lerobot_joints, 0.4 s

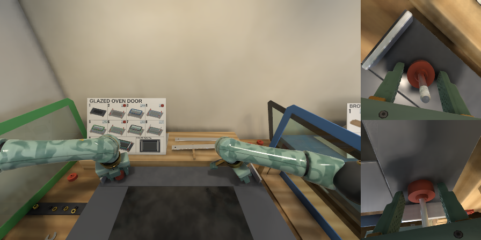R joints 86 36 -91 97 105 -134 7, 534 -274 67, 11 -51 -85, 98 22 0, 50. L joints 107 48 -115 106 95 -81 114, 533 272 66, 22 12 -97, 47 -88 0, 50. Torso joints 255. Base. Head 0 30. Camera 192 0 545, 87 0 -50, 0 -100 0
{"right_j1.pos": 86.5, "right_j2.pos": 36.2, "right_j3.pos": -91.3, "right_j4.pos": 96.6, "right_j5.pos": 105.4, "right_j6.pos": -133.8, "right_j7.pos": 6.9, "right_grip.pos": 45, "left_j1.pos": 106.6, "left_j2.pos": 48.4, "left_j3.pos": -114.7, "left_j4.pos": 105.9, "left_j5.pos": 95.4, "left_j6.pos": -81.3, "left_j7.pos": 114.2, "left_grip.pos": 46, "t1.pos": 255.2, "forward.pos": 0.0, "left.pos": 0.0, "turn_left.pos": 0.0, "pan.pos": 0.1, "tilt.pos": 30.0}

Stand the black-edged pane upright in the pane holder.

{"right_j1.pos": 92.3, "right_j2.pos": 37.0, "right_j3.pos": -92.6, "right_j4.pos": 98.8, "right_j5.pos": 112.8, "right_j6.pos": -137.3, "right_j7.pos": 9.6, "right_grip.pos": 41, "left_j1.pos": 108.9, "left_j2.pos": 48.9, "left_j3.pos": -114.4, "left_j4.pos": 107.9, "left_j5.pos": 98.0, "left_j6.pos": -83.6, "left_j7.pos": 115.5, "left_grip.pos": 46, "t1.pos": 255.2, "forward.pos": 0.1, "left.pos": 0.0, "turn_left.pos": 0.0, "pan.pos": 0.1, "tilt.pos": 30.0}
